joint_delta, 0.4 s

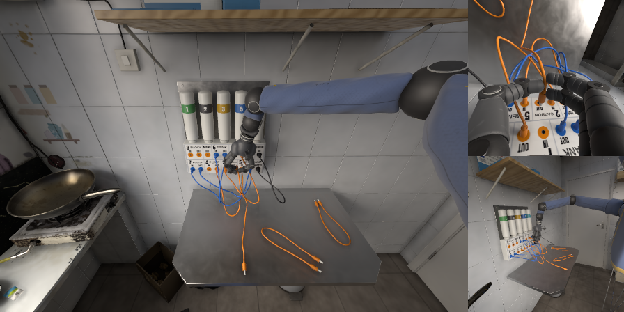R joints 108 18 -106 93 -64 17 64, 813 84 283, 5 24 -97, -25 94 22, 2, tips 0 -15 159, 15 9 161, -15 10 159. Torso joints 712. Base. Head 7 31. Camera 148 8 772, 85 11 -52, 13 -99 0

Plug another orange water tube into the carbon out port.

R443474495430525456482498t500504498i500496498m500498499 T501 B500500500 E500500
